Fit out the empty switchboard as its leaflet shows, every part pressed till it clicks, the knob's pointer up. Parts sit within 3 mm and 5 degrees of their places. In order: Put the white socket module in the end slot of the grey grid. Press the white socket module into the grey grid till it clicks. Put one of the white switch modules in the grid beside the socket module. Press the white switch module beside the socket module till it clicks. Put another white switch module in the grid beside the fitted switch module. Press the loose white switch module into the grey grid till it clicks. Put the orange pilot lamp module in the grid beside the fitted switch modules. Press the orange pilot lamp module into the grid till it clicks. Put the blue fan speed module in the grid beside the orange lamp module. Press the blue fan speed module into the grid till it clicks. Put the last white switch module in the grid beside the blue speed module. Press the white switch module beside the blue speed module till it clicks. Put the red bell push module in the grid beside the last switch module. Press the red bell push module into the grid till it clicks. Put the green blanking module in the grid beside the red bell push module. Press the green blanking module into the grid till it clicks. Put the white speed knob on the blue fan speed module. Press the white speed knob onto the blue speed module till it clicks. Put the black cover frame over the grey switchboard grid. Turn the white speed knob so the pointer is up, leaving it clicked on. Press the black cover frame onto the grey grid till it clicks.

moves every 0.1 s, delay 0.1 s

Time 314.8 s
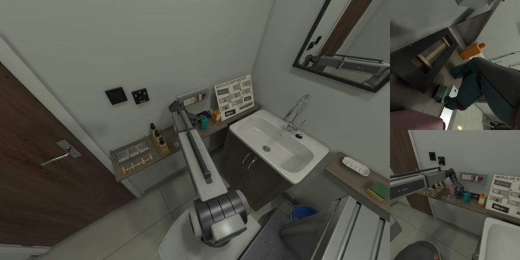C546 R494679434515597481580499559032t515512622i515583623m506536587r491531578l482532570e474627400

R504499515514472493500
R503498513514472492500
R502497511513473492500
R501497509512473491500
R500498507511472489500
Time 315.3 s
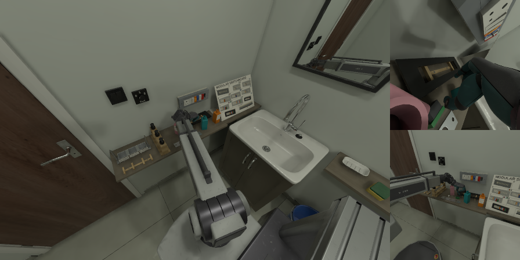C546 R497677442528595515541475587033t515512622i515583623m506536587r491531578l482532570e481633385

R499498504511472488500
R499499503510473487500
R499499502510473487500
R499499502510473486500
R498499500509474486500
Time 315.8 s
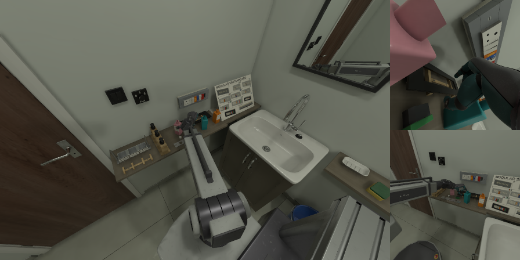C546 R497675446532583546488455589033t515512622i515583623m506536587r491531578l482532570e492640374

R498499498509474485500
R499500496509474485500
R498502494508473485500
R497504492507473485500
R497505490507474485500
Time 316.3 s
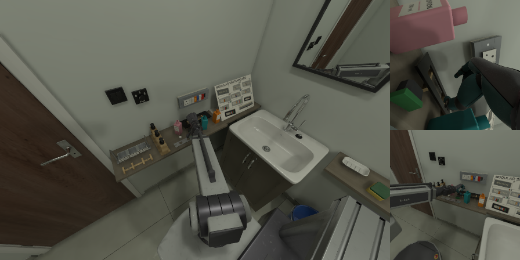C546 R495674445524565572438453563033t515512622i515583623m506536587r491531578l482532570e505646369

R498505489507474486500
R499505488507473486500
R500506488507472486500
R501506487507472487500
R502506485507472488500
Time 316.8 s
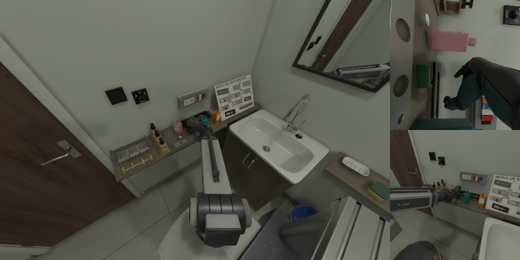C546 R493676439501550587407469519033t515512622i515583623m506536587r491531578l482532570e519649369

R503507482506472489500
R506508480506471489500
R508508480505470490500
R511507480504470491500
R513506481504472492500
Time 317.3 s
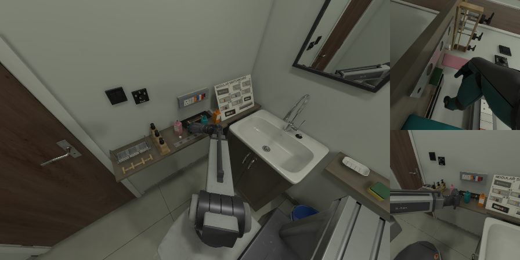C546 R495679429466542584406490466033t515512622i515583623m506536587r491531578l482532570e533650374

R512506485502477494500
R508506490500484496500
R503505496499491498500
R500504500
hold
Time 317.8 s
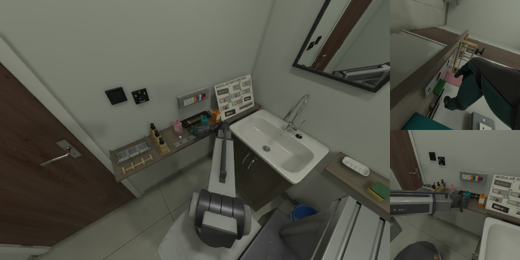C546 R499681421442543569423500436033t515512622i515583623m506536587r491531578l482532570e541650382

R498501501
hold
R499501501
hold
hold
R495507506501499499500
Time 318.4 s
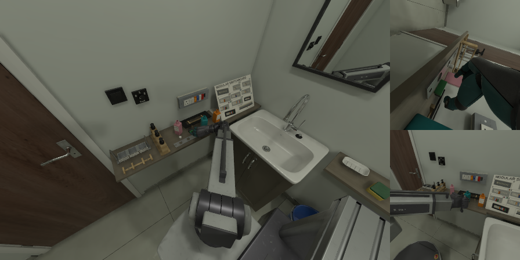C546 R498682421442544569424500435033t515512622i515583623m506536587r491531578l482532570e541650383

R490513512502499498500
R490515513
R492512510501500499500
R494511507
R495510505
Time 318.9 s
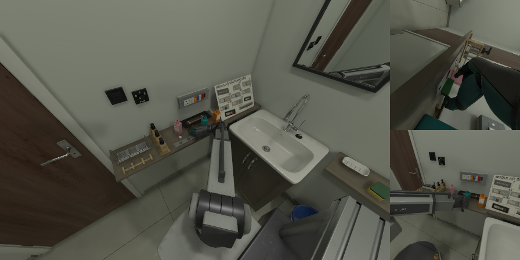C546 R495688426442543569424502435033t515512622i515583623m506536587r491531578l482532570e538654387

R496506504
R498502502
hold
hold
hold
Rt500502500i500494500
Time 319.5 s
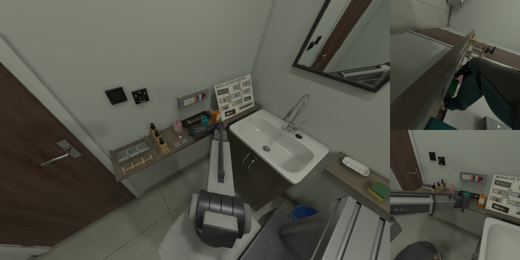C546 R494690427442543569424503435033t515512622i515583623m506536587r491531578l482532570e537657389

R499500501t500504500i500493500
Ri500493500
Ri500494500
Rt500502500i500495500
hold
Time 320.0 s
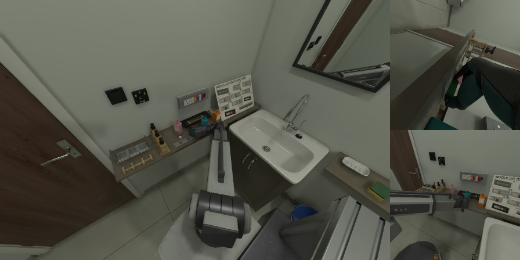C546 R494690427442543569424503435025t515516622i515575623m506536587r491531578l482532570e537657389

Rt500499500i499500500
Rt500507499i500493499m500499498r500500498l501500499
Rt501515497i502485498m500498496r500499496l501499496
Rt501519496i503481497m500498496l502499496
Rm500498496r500499496l502499496
Rt501519496i502480496m500498496r500499496l501499496
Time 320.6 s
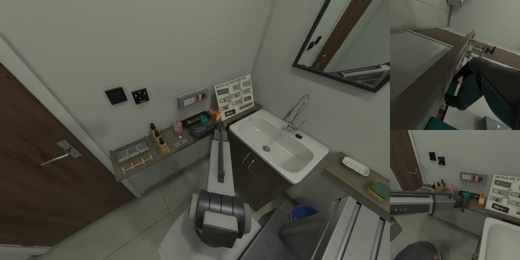C546 R494690427442543569424503435021t515517621i516572623m506535584r492530576l483532567e537657389

Rm500499496r500499496l501499496
R500498500m500499496r500499496l501499496
R500494500t502520496m500499496r500499496l501500496
R501491499m500499496r500499496
R501489498m500499496r500499496l500500498
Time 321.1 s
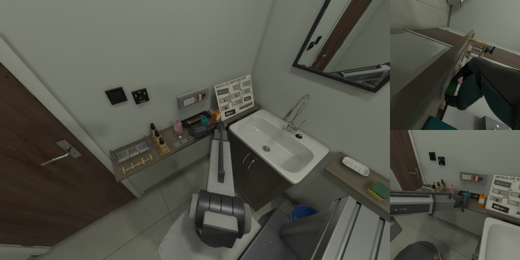C546 R494689427442543569424503435020t515517622i515572623m506533578r492529570l484530560e537656389

R501487498m500499496r500499496l500500498
R501486498
R501487498m500500497r500500497l500501499
R501491499
R500495500
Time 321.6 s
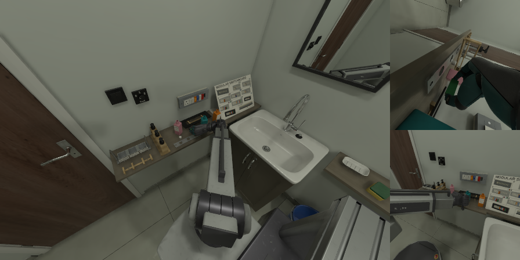C546 R495682425442543569424503435019t515518622i515572623m507531572r492528566l484531557e538650387

R500497500m500501498r500501498
hold
hold
hold
R501486499503500497500
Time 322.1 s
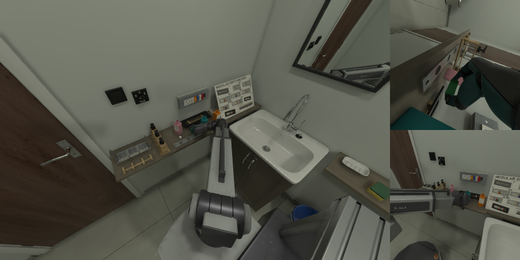C546 R495681425442543569424503435020t515518622i515572623m507532569r492529565l483531556e538649387

R503471497505500494500
R504465497508501490500
R505467500511501487500
R506472503512500485500
R507477506512501485500
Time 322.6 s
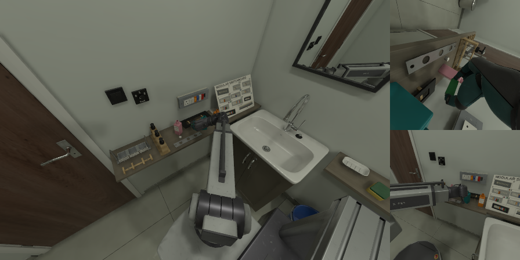C546 R498666425450542575426524437020t515518622i515572623m507532569r492529565l483531556e537634382

R507480508512501485500
R508482509512501485500
R509485511512501485500
R509486512513501485500
R509487512513501485500
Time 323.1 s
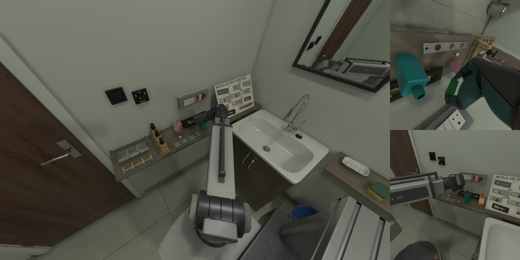C546 R503656429462537585437556447020t515518622i515572623m507532569r492529565l483531556e533620378

R510488513512501485500
R511489514512501485500
R512490516512501485500
R513491517512501485500
R513491519513501485500
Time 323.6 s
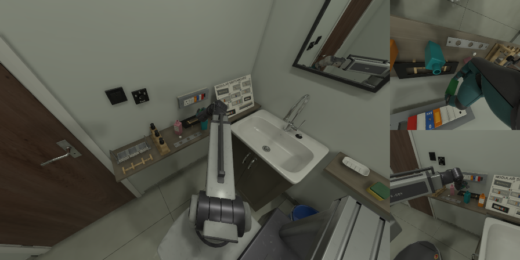C546 R510649437471527592456582463020t515518622i515572623m507532569r492529565l483531556e529613376

R514491520513501485500
R516492522512502485500
R517493526512502486500
R518493530512501485500
R520494536512501485500
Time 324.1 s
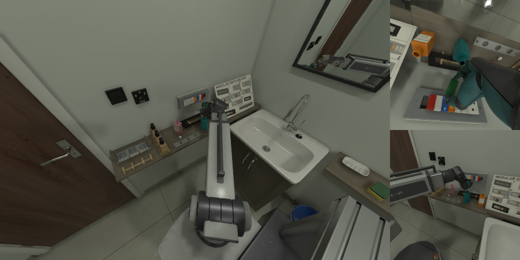C546 R519644449478512597480597483020t515518622i515572623m507532569r492529565l483531556e528612379

R519495540512502486500
R512497537510502488500
R503499530507501491500
R497500520
R495501511502501499500
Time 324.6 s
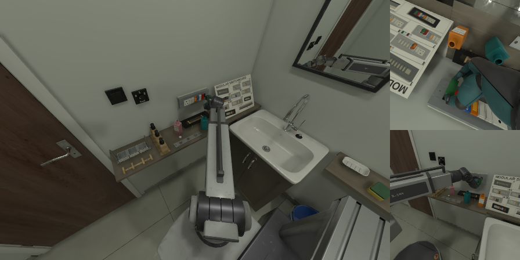C546 R525641467480500598502600500020t515518622i515572623m507532569r492529565l483531556e528614391

R495501506
R496500504500500500500
R498500504
R498500503t503520495r500500498
hold
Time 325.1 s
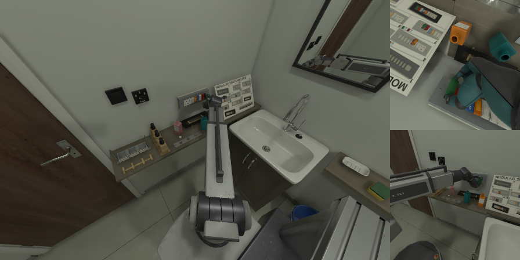C546 R524642469481499598502600501020t515518622i515572623m507532569r492529565l483531556e526615394

R499500501
hold
hold
R498500502
R497500504
R497500505
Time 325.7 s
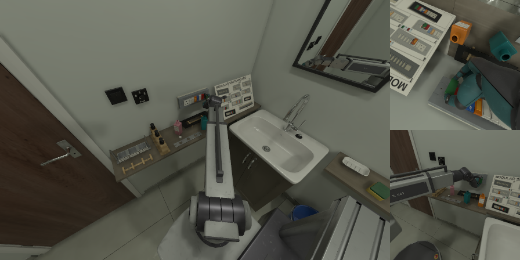C546 R523642470481499598502600501020t517518622i515572623m507532569r492529564l483531556e526615395

R497500504
R497500503
hold
Rt500519495
R499500501
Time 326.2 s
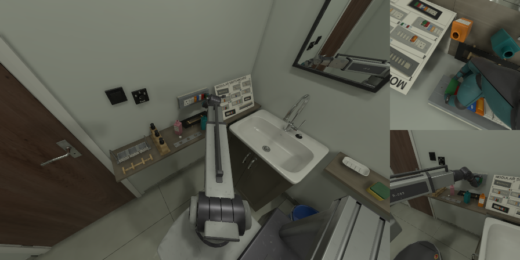C546 R522641472481499598502600501020t517518622i515572623m507532569r492529564l483531556e525615397

hold
hold
hold
R499500501501500499500
R498500501501500498500
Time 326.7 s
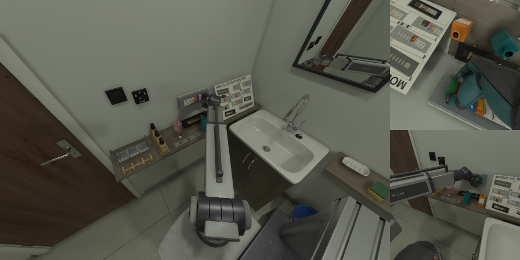C546 R522641472481499598502600501020t516518622i515572623m507532569r492529564l483531556e525615397

R498500501501500498500
hold
R498500501
R498500502
hold
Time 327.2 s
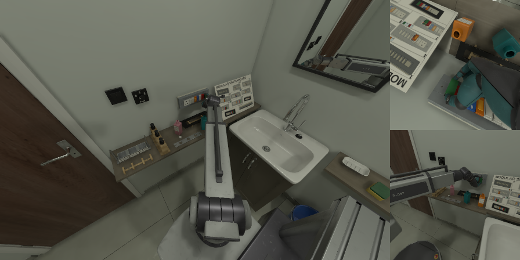C546 R522641472481498598504600503020t516518622i515572623m507532569r492529564l483531556e524615397

R499500502
R498500502
hold
R499500502
R499500502
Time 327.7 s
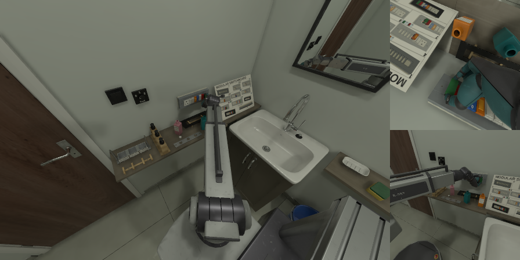C546 R521641473481498598504600503019t516518622i515572623m507532569r492529564l483531556e524615397

hold
hold
R498500502
R498500503
R498500504
R498500504
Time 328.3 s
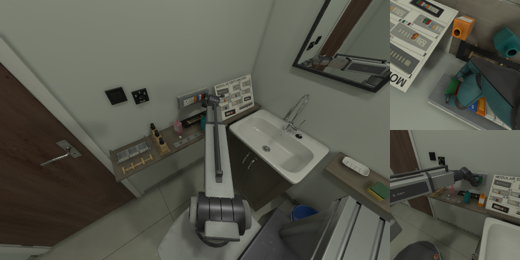C546 R521641473481498598504600503019t516518621i515573623m507532570r492529564l483531556e523615398

R498500503
R498500502
R498500502
hold
hold
R496500506
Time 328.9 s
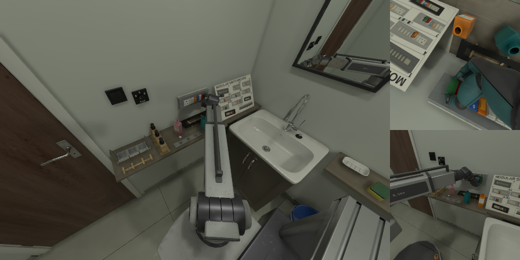C546 R521641474481498598504600503019t516518621i515572623m507532569r492529564l483531556e523615399

R494500509t501514497i502485497
R495500508t500505499i500495499r500500499
Rt500499500i500501500r500500501l500500501
Rr499500500l500500499
Rt499499500r500500499l500500499
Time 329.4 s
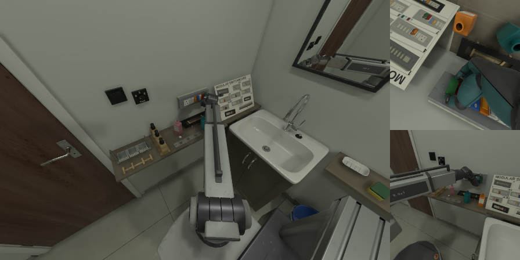C546 R519641476481498598504600503021t516518621i515574623m507532569r492529564l483531556e522615401

Rt499499500i500500501r500500499l501500500
Rt499497500i500502500l500500501
Rt499493500i500507500m500500504r500500503l500499504
Rm500501507l500499507
Rt499494501m500502512r499501508l500500506
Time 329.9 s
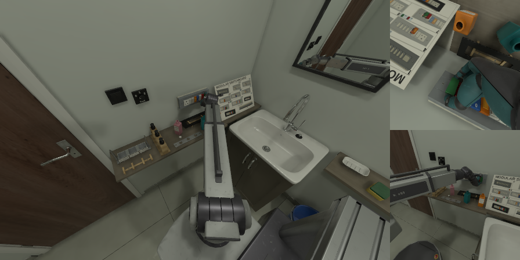C546 R519641476481498598504600503026t516514621i515578623m507532570r492528565l483531557e522615401

Rm500502507l500501509
Rt499498501m500502506
Rm500502504r500501503l500501505
Rr500501503l500502504
Rt498499500m500501503l500501502
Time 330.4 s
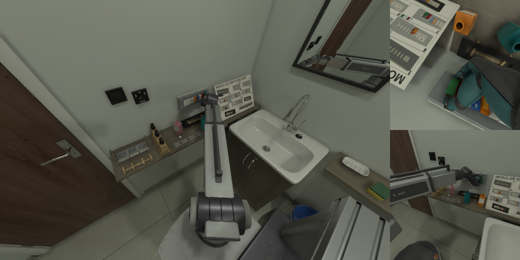C546 R519641476481498598504600503034t516510622i515582623m507536583r492530576l482532568e522615401

Rt498500500r500501502l500501502
Rm499501502l500500502
Rm499500502
Rt498501499
Rm500500501
hold
hold
Rt499501500
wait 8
Rt500501501
hold
hold
hold
hold
R500501500
R503501495
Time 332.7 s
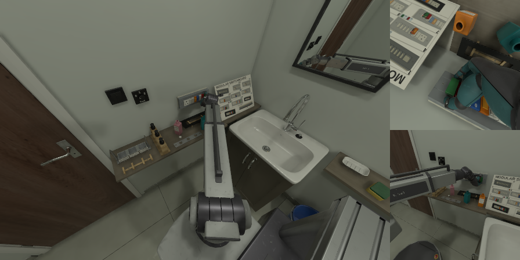C546 R519641476481498598504600503033t515511622i515582623m506536587r492531578l482532570e522615401

R506500489
R506502489
R504507493
R502517498
R500524501
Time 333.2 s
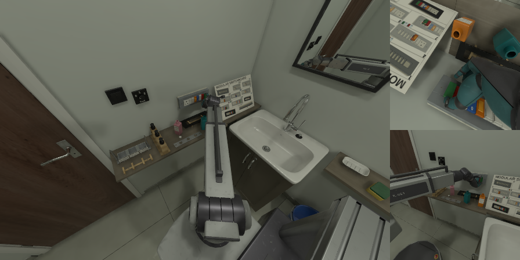C546 R522643472481498598504600503032t515512623i515582623m506536587r492531578l482532570e524617397

R497519504
R495507506
R493501509
R492500512t500501500
R491500514t499501500
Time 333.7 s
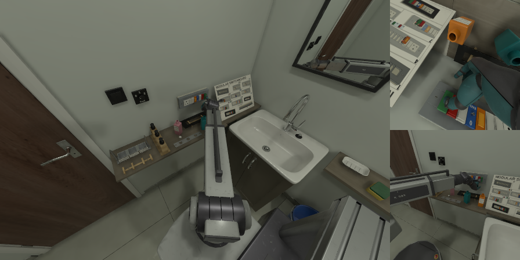C546 R521649473481497598503600503033t516512622i515582623m506536587r492531578l482532570e523622398

R492501514
R494501512t498501500
hold
Rt496499501
Rt495499501
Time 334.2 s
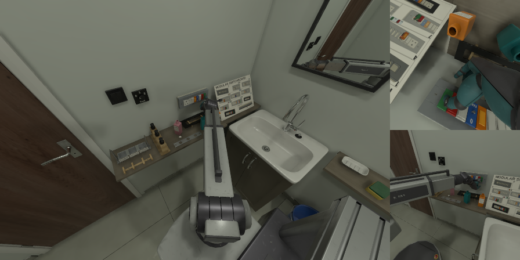C546 R521649476481495598503600505030t518514621i515582623m506536587r492531578l482532570e524623400

R497501510t494499501
R502501502
R507501494t493499501
R511500486
R512498482t499500500
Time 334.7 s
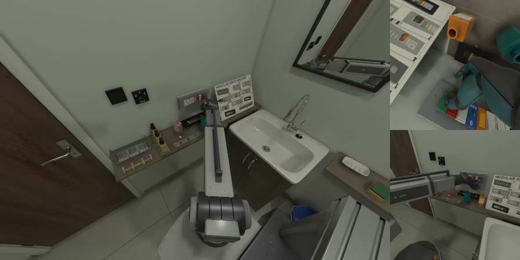C546 R521650474481497598503600504032t513512622i515582623m506536587r492531578l482532570e523623398

R507499488t503500500
hold
hold
hold
hold
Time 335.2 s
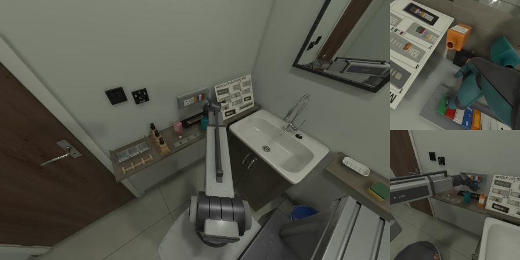C546 R524650469481498598504600503032t514512622i515582623m506536587r492531578l482532570e526622394

Rt501498500i501504500m500502504
Rt500491501i502511499m499512519
Rt500483500i505516497m498538533
Rt500481499i504517496m499559530
Ri506511498m501549517
Rm502532502
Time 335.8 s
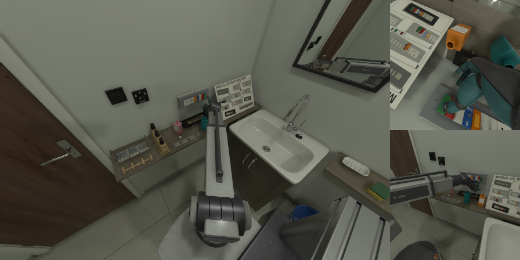C546 R524650469481498598504600503073t515497623i520598621m504572620r492531578l482532570e526622394

Rt500497500m502514499
hold
R499499500500500501500t500502500i500498501m500498500
R496497495500500509500t500507500i500495502m500493500
R492495490500499518500t500510500i500493502m500490500
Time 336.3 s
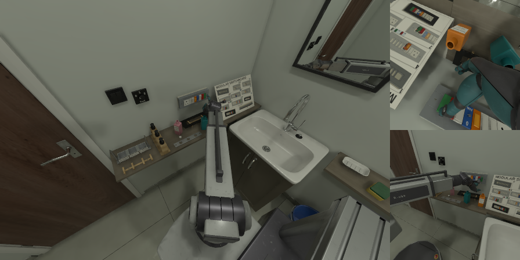C546 R524649469481498598503600503093t515490622i524603619m507604623r492531578l482532570e526622393

R489489486501498525500t500511500i500491503m500490500
R488483485502497530500t500511500i500490502m500489500
R488480485503497532500t500511500i500491502m500489500
R489481486504496532500t500510500i500490501m500489500
R489484486505496532500t500507500i500490500m500489500
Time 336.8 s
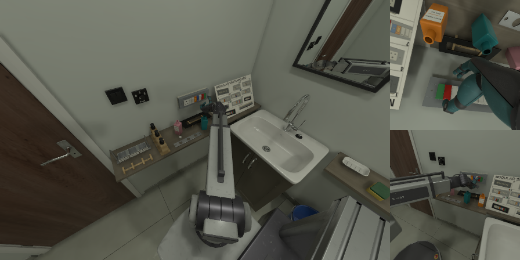C546 R519642462482487597459591504066t515507622i524589623m507587623r492531578l482532570e532622386

R490486487505496532500t500506500i500490500m500489500
R489487488505497533500t500505500i500491500m500494500
R489489489506497532500t500506500i500496500m500495500
R489490489506497532500t500507500i500495500
R489491489506497532500t500498499i500496499m500498499
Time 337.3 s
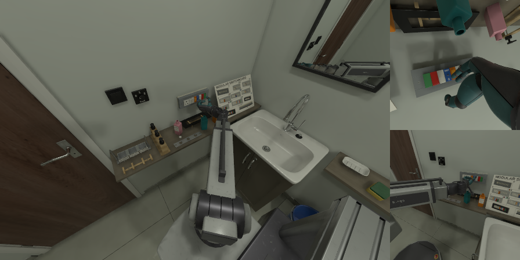C546 R514634455490470595415552507042t515517622i524575623m506573623r492531578l482532570e535629380

R489493489506497532500t501504498i500493499m500495498r500499498l501500499
R488494490506498532500t500501500i500499500m499500500r500500499l500500501
R487495490506499532500t500501501m500501501
R487495489506500533500t500502501
R487496489505501533500t500505499i500498500m500498500l500501500
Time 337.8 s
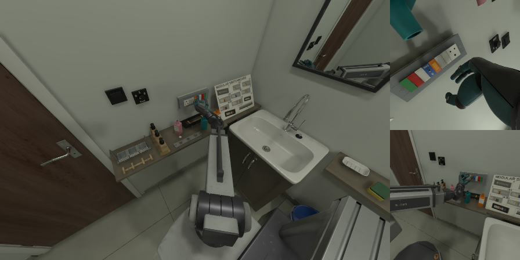C546 R509630449508460591400495506035t515521622i524571623m506571623r492531578l482532570e529642376

R486497489504501532500t500503500i500501500m500501500l500501500
R485498489504502532500i500501500m500501500
R485498489503503532500
R485499489502504532500
R485499488501504533500
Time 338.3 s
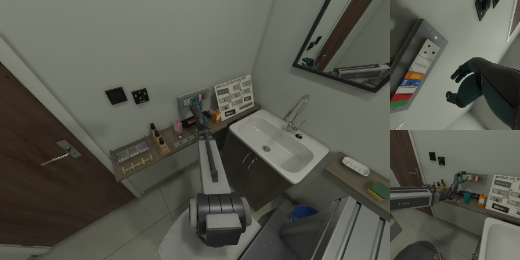C546 R503628442533465588420440507033t515524622i524572623m506572623r492531578l481533570e511651371

R485501488500505533500
R485502488499506532500
R484503488497506531500l501500501
R484503488495506532500
R484504488494506532500
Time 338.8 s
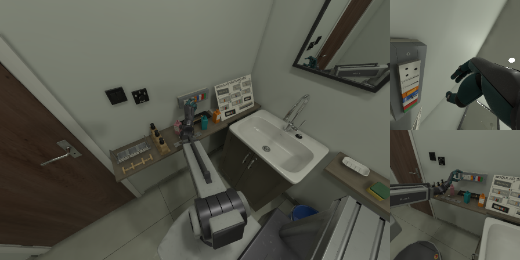C546 R497629436554493584468406512033t515524622i524572623m506572623r492531578l482533570e488650366

R484506488492506531500
R485507488491505531500
R485508488489505531500
R484510488488505530500
R484513487486505529500
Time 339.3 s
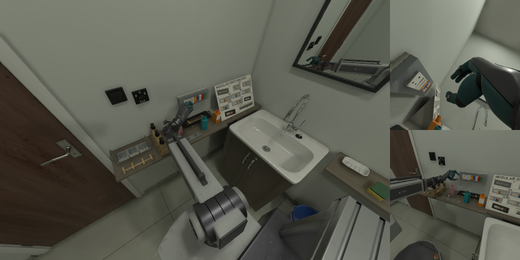C546 R489633429554536576526407526033t515524622i524572623m506572623r492532578l482532570e470637359

R485516487485504528500
R485519488483504528500
R484524488481503527500
R483529487480503526500
R483537487478503524500
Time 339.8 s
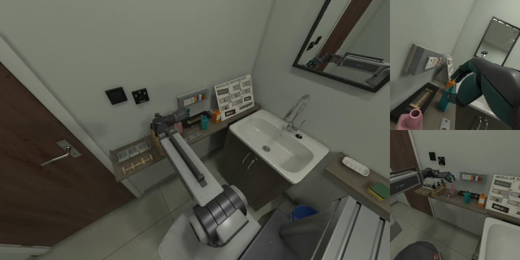C546 R480644421529577556569442544033t515524622i524572623m506572623r492532578l482532570e462622357

R484544488477503521500
R486549491478503518500
R489551494479503515500
R493544498483502510500
R498533500488502505500
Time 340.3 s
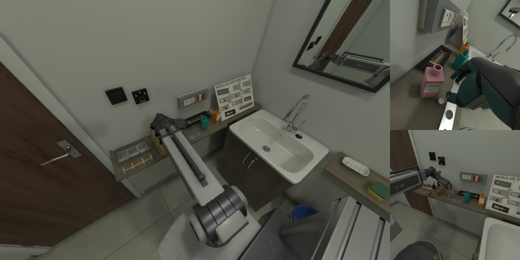C546 R471669414499598522585490552033t515524622i524572623m506572623r492532578l482532570e463623364

R500520500493501502500
R500508501
R500502501
R500501501
hold
hold
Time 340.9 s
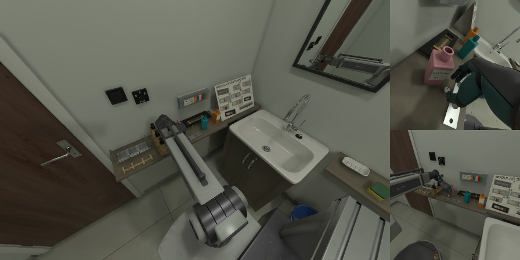C546 R470679413494599511586500551033t515524622i524572623m506572623r492532578l482532570e463628368

R500509500500501500500
R501517500500502500500
R501518501
R500516501
R500514500
